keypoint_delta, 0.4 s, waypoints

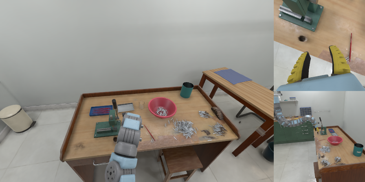R -56 717 445, -14 96 26, 72 -8 69, 61. Base. Camera 1631, 0 62 78, 100 0 0

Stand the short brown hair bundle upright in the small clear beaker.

R413534484498490553527501482 B500500500
